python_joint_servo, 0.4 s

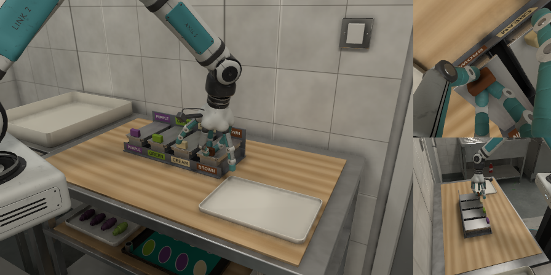R joints 10 34 102 21 46 -38, 600 -22 87, 4 25 -97, 97 21 10, 14, tips 0 -18 146, 89 -29 145, 8 11 146, -8 11 146, -90 -30 145. Torso joints 713. Base. Camera -32 -641 492, 65 65 -39, 70 -71 -2
arm.servo_j([0.172, 0.594, 1.778, 0.370, 0.807, -0.658])
arm.gripper.move(0.014)
arm.move_thumb(0.000, -0.018, 0.146)
arm.move_index(0.089, -0.029, 0.145)
arm.move_middle(0.008, 0.011, 0.146)
arm.move_ring(-0.008, 0.011, 0.146)
arm.move_little(-0.090, -0.030, 0.145)
torso.move(0.713)
base.move(0.000, 0.000, 0.000)

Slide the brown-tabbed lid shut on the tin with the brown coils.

arm.servo_j([0.173, 0.590, 1.778, 0.371, 0.809, -0.659])
arm.gripper.move(0.030)
arm.move_thumb(0.000, -0.024, 0.147)
arm.move_index(0.108, -0.035, 0.133)
arm.move_middle(0.014, 0.019, 0.147)
arm.move_ring(-0.014, 0.018, 0.147)
arm.move_little(-0.106, -0.034, 0.135)
